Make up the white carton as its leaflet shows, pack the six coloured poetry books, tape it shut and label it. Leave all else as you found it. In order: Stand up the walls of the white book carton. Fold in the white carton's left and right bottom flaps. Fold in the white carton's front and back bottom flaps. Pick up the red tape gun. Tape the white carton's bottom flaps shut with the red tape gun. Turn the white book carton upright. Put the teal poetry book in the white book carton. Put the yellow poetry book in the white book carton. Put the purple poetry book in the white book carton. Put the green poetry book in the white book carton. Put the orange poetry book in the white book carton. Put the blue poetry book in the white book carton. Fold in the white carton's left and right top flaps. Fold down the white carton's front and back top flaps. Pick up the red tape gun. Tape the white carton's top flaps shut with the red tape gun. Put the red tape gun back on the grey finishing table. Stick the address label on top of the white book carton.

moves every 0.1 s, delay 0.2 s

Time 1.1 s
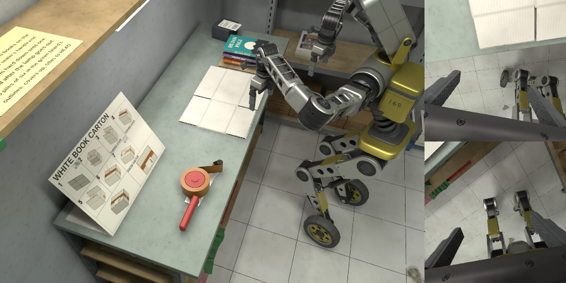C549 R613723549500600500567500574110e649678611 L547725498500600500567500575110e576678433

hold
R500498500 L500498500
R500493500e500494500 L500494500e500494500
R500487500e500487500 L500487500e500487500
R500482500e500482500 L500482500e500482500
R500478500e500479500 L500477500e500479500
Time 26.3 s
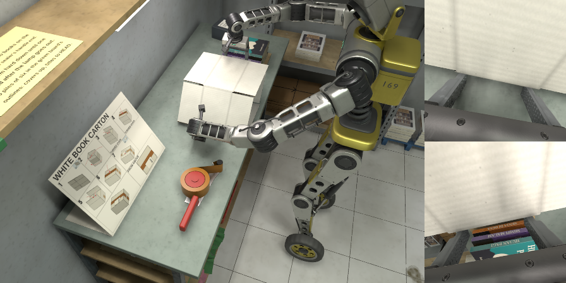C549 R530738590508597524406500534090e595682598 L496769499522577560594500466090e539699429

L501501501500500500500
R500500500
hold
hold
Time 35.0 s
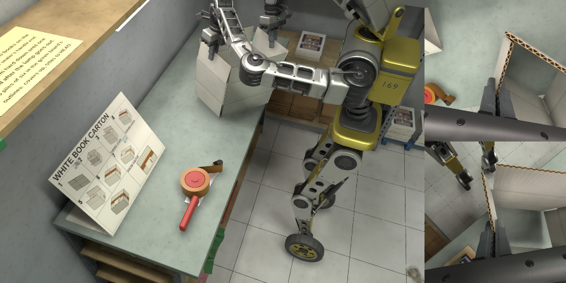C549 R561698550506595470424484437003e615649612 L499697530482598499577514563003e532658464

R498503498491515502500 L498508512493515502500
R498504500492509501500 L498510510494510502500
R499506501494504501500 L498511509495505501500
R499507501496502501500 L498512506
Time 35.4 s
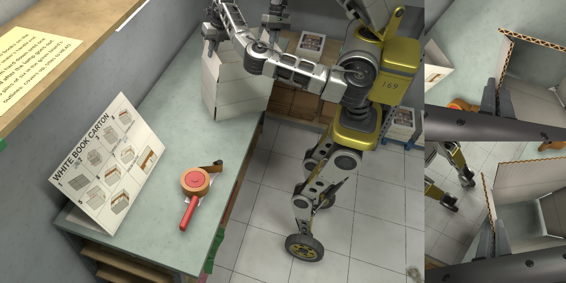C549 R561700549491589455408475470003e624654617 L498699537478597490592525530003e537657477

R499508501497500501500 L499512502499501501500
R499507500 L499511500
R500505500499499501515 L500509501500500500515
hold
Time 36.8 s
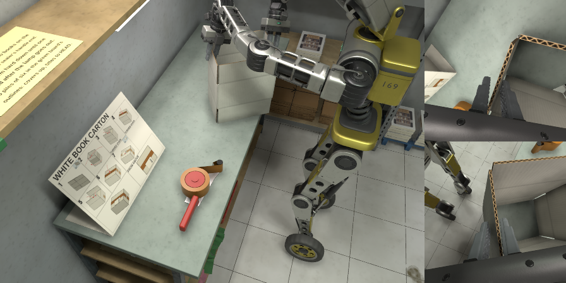C549 R560704550489587452407474473018e623656617 L499705540478597487593525527018e538660480

R474504491514503502500 L522505510508500480500
R475507491513503506500 L518505510509500479500
R478510492513503509500 L516508510509501480500
R483514494513504511500 L513511509508501482500
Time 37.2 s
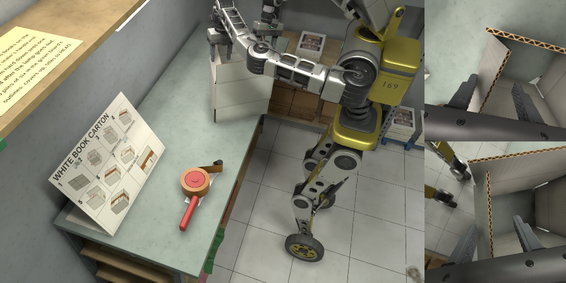C549 R551706547491595469406482473058e611650611 L509707543499600495596503529058e538662481

R487517495513504512494 L511515508507500486494
R492520497508502507500 L508521506
R496524500503500500486 L503526502500500499488
R502530502502500493500e489509493 L497530500497500506500
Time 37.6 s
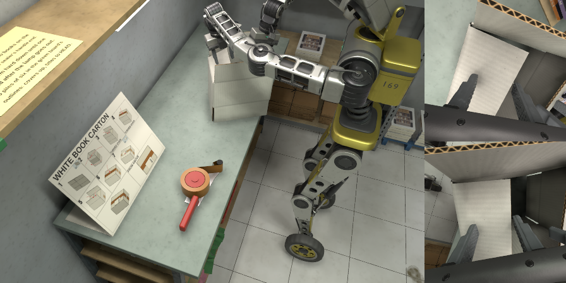C549 R545711545477597491407476474056e603646605 L513711546522597506593477527054e539666483

R506529504503500488488 L492529498496500511488
R513526504504500486500 L487525495496500514500
R516523506505500486492 L483523494495500514492
R519520508505500485500 L480520493495499514500
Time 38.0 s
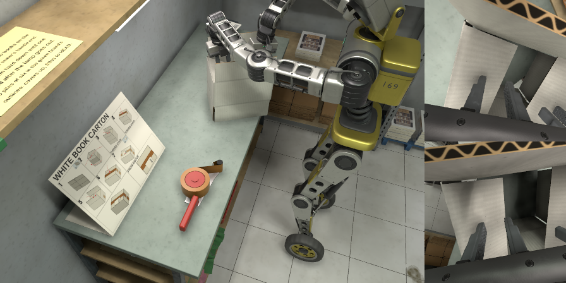C549 R547721545490599497404490473030e597650600 L512722547510599503596489528030e538671480

R520517507504499486500 L481516493495500514500
R513511505503499491500 L487510494496500509500
R505505502501500497511 L495504497499499502510
R493499499498500506500 L507496501502499494500
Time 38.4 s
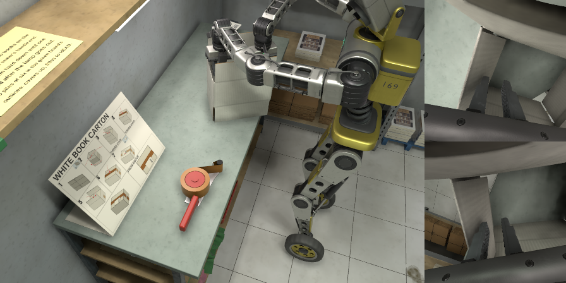C549 R553727547508600502404509473021e594652598 L505728545491600498596509527022e538673480

R484491496496500513513 L516489504504500487523e499495501
R481483495495500516500 L518482506505500483500e501491504
R484478494495500517512 L516478505505500483534
R489477496495500516500 L512476503505500484500
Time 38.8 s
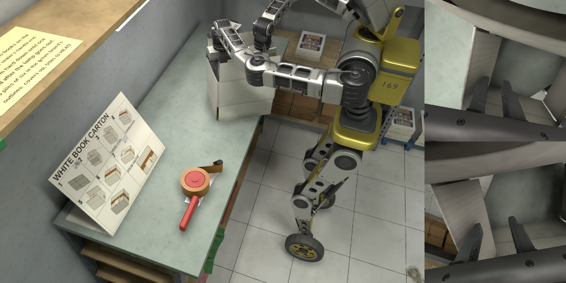C549 R549725546498600499404497473044e596650600 L510725546503600501596497528027e538671480

R493474498495500513500e517487511 L507474502504500487500
R502463504499500502500 L500471499501500496500
R510453510502501491492 L494469495498500505500
R508457512498510488500 L492467491498500509500
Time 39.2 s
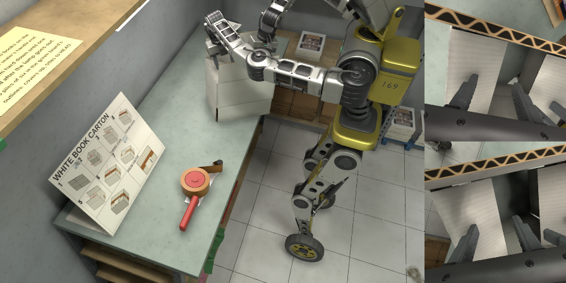C549 R544714545477597493407476474056e602644603 L514714547524597507593475527056e539667482

R504467513492519489491 L494468489500500509488
R499472515489524491500 L497469487503499507500
R496474517489525492492e511495506 L500470485506499505492
R491479519489525492500e509497505 L505473482508499504500
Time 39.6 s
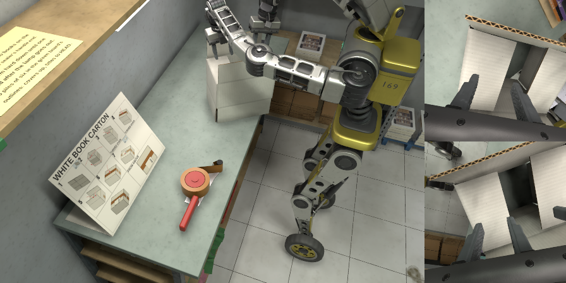C549 R547696550491599489401490493039e606640605 L511700543512599506595487527044e535661474

R487485520489525492491e505502504 L510477479508500504490e489497460
R484492521489525492500e501505503 L515485478508500505500
R481496520489525493492 L519491478508499505491
R478500521489525493500 L523497478508499504500
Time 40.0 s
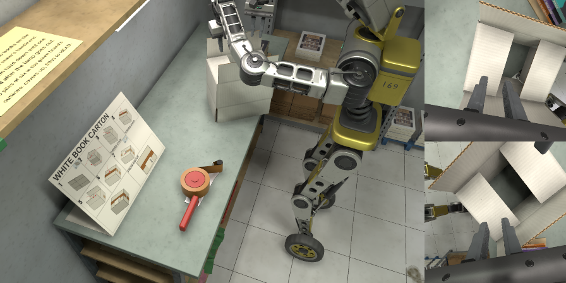C549 R544688558496597477404502528022e609640606 L514690536505598517596490527026e531659462

R476501522489525493494 L525500478508500504492
R476502520489525493500 L525502479507500504500
R478504517489525493494 L525503480507500504493
R480508515489526493500e495508499 L525508482509500504500
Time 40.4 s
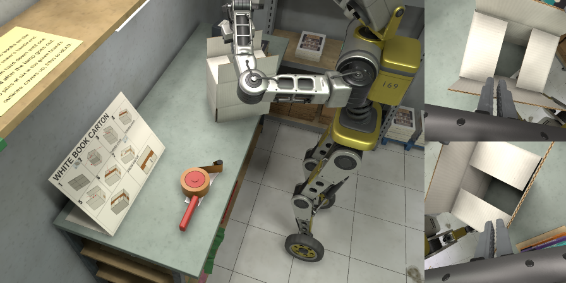C549 R533687569494591460426523564006e606645606 L524687524496595531596495527008e529664440

R481513511489526493500e495507499 L523514486509499504500
R483521504490525493500e496512501 L518522493508499505500
R486526500490523493500 L513527500507500504500
R492517500494514496500 L507518501504500502500
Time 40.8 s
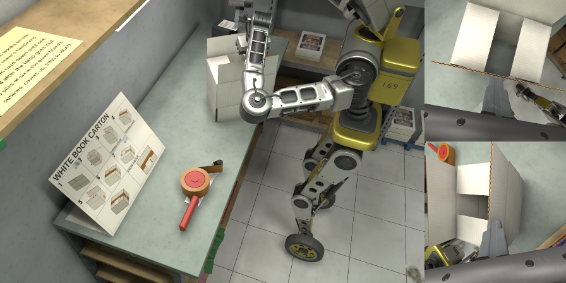C549 R524692574485585449459542581000e604649606 L535691517488590543596499528000e531671427

R498505501498505499500
L501500500
hold
R500500499 L500500501500501500500
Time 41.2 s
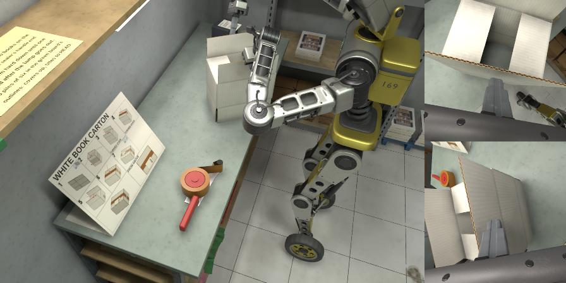C549 R521698574480581445477551583000e604652607 L537698517485587547596500528000e532674425

R502499493501500501500 L498500503501502500500
R505499486501501501500 L496499507501502499500
R506500482 L495500515
R506502479 L494502522500501500500
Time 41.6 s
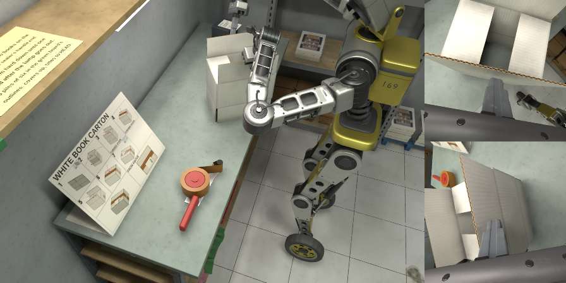C549 R521698573480581445476550583000e605652607 L537698518486587548596500527000e532674425

R507507476 L493506525
R507512474 L493511525
R507519475e498501499 L493518524
R506524479 L494525521
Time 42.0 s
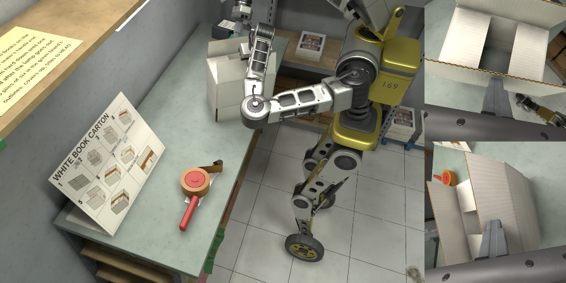C549 R524699563479582446477549584000e606651608 L534699528488587548597500525000e530675435

R504527486 L496528515
R502528492 L497527508
R501524496 L499523503
R501520499 L499521500e501504498
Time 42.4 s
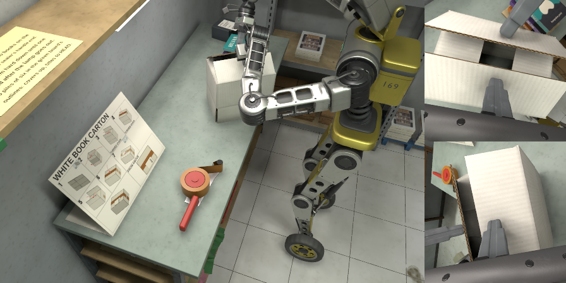C549 R527706555479581446477550583000e606652608 L532707535487586549597500526000e530679439

R500514501 L500515499e501503499
R499507503 L500506498e500500499
R499494504 L500493497e499495500
R499481506 L500481496
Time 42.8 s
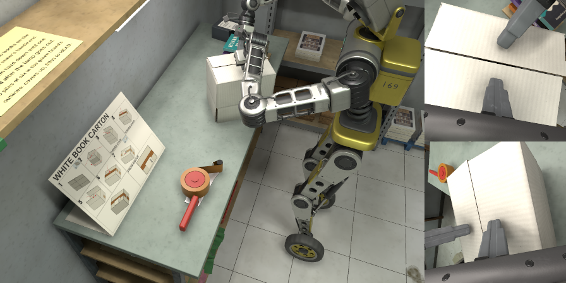C549 R527712553479581445477550583000e605655608 L532713537487586549597500525000e531681440

R497472513 L502472490
R495469517501500500500 L504466482500500500510
R492470514505501503500e500481496 L507460470500500500507
R491473505511501506540 L509458460499500500510
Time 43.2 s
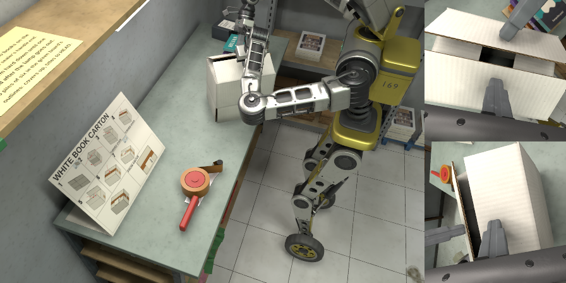C549 R526705556479581446477550584000e606652608 L532705534488586549597500526000e530677439

R488475486516502510540 L510466450493502500500
R484477469520503514540 L510477443488505500504
R482486462520503517540 L504490438487506500500
R481496462518502517540e484468468 L495502436486506500507
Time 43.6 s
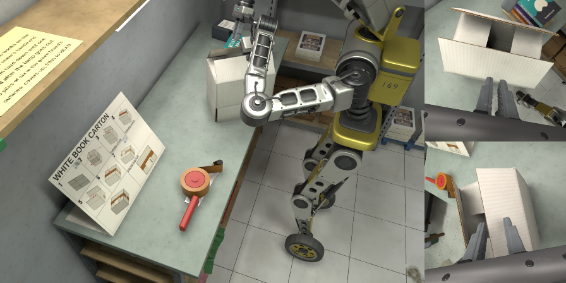C549 R521691555468587463475530592052e604638602 L537687515488589543597502523014e532667424

R480503471513501511530e481479468 L485516441484507500500
R480506482508500504500e481493474 L477527445482508501504
R487505492504500501500 L472532448482507501500
L471532450484506500505
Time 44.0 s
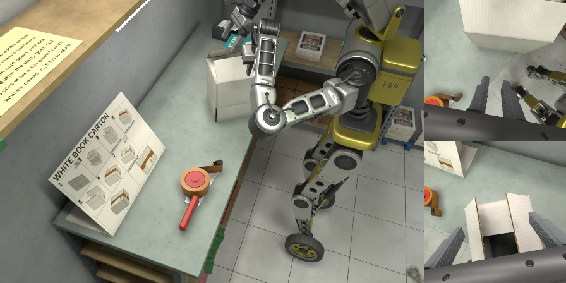C549 R514689541451586484474503596110e598629592 L534689491490596527599506514021e537666411

R500500500 L471531451485506500500
L470531451485506501505
L470531450485506501500
R500500500 L470531450486506501505e513500485
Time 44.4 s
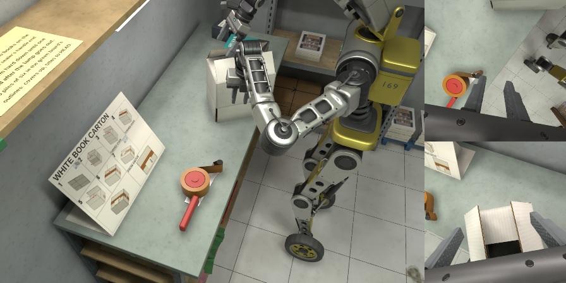C549 R511691539450586487474499596110e595629588 L519704466491600501600509500035e545670398

L470531451486506501500
L469530451485506502505
L469531452485506502500
L470530451486506501505
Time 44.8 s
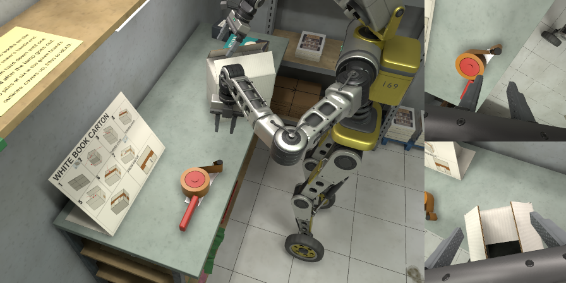C549 R511691539450586487474499596110e595629588 L506718444490598481599508489045e550671393

L470530451486506501500
L469530452485506502506
L469530454483508502500
L471531457482508501504
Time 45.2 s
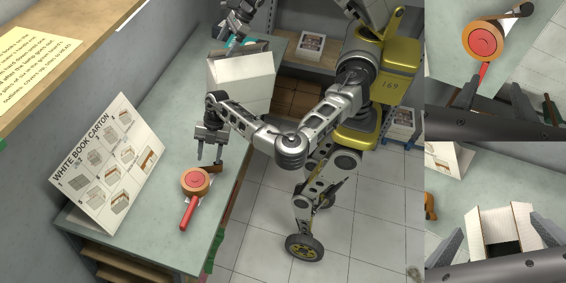C549 R510691539450586487474499596110e595629588 L494730425487592464598506480050e551673392

L477540465484507501500
L484546476488506502500e492516514
L492530488
L497509498
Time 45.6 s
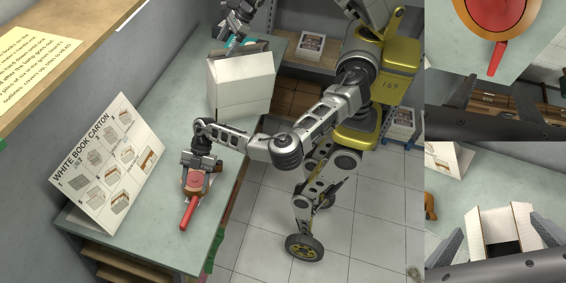C549 R510691539450586487474499596110e595629588 L482745406481580443595500468060e548679397

L499501502500500501500
hold
hold
R500512501499500501500 L501514500
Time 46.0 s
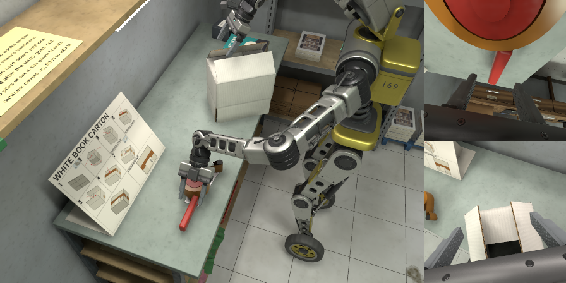C549 R511691539450586487474499596110e595629588 L480752403478577440594500466060e547681399

R500524502499500502496 L502528499
R499529502499500502500 L501532499
R500527500499500502482 L500527500
R501526500499500502500e496506500 L500519501
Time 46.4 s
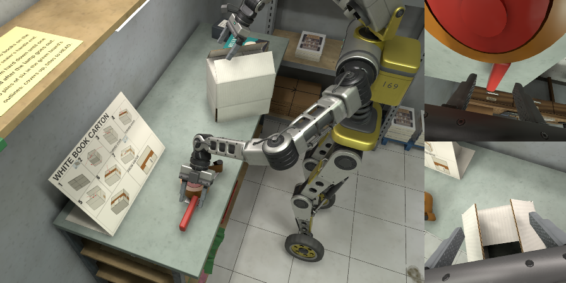C549 R510697540449585486474500596106e594633590 L481760403478577440594500466060e546685402

R501525500499499502490 L500511501500500500484
R501523500500494502482 L500505500
R500520500500489501489 L500502500500501500478
R500515500500485500500
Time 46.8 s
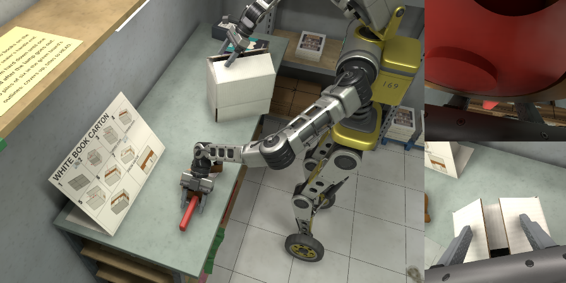C549 R510706540446582484473500596078e593635590 L481767403478577440594500466045e545688404

R501510499500482499496 L500502499499500500477
R501509499500481499500
R501508499500481499500
R501508499501482499500
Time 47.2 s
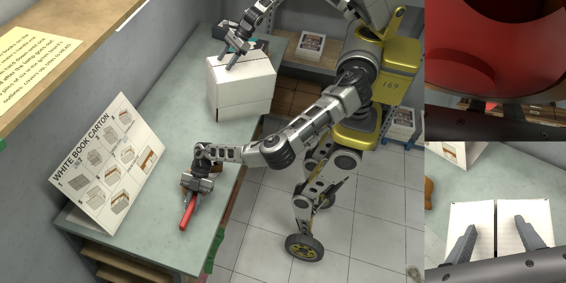C549 R511711540449581471450500587063e594645596 L481768403478577440594500466022e546688404

R501507499501482499500
R501507499501482499500
R502508500501482499497e496516499
R502509500500483499497
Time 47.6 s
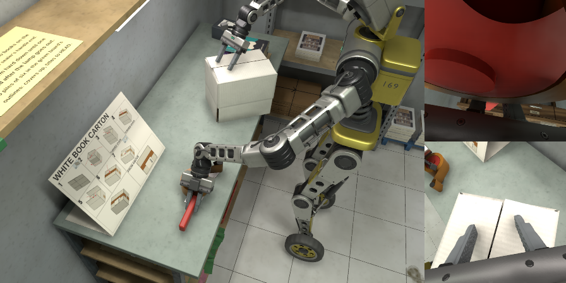C549 R511712539457581460432500573062e594651598 L481768403478577440594500466022e546688404

R501510499500486499500
R501508499501491499500
hold
hold
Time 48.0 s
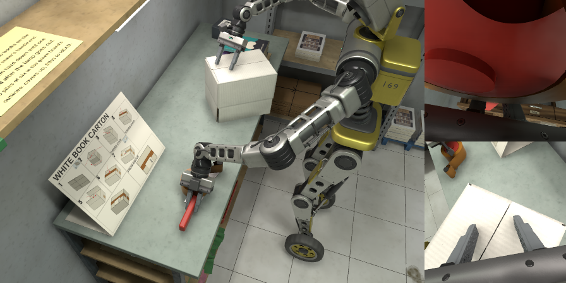C549 R511714539468581451416500554059e592658597 L481768403478577440594500466022e546688404

R500506500500502499500 L500490499
R500506500500505499500 L500477501
R500506500501507499500 L500461508501501501500
R500506501501508499500 L500453516502503502500
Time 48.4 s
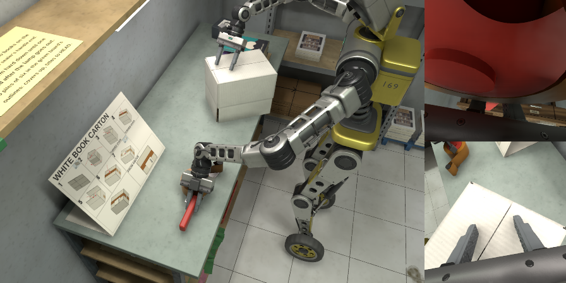C549 R511714539468581451417500555059e593658598 L481765403478576439594499466022e546686402

R500506501500508499500 L489460526506510509500
R500506501500508499500 L476471536509518515500
L475472546510522517500
L480466553510522518500e505488491
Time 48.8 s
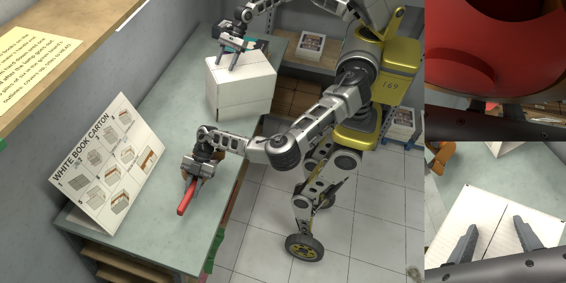C549 R511714539463581455423500564059e593655598 L478748411464576447589511455022e549680396

L485463556510521518500
L489462555509521516500
L493461555509521516500
L496460554510520516500
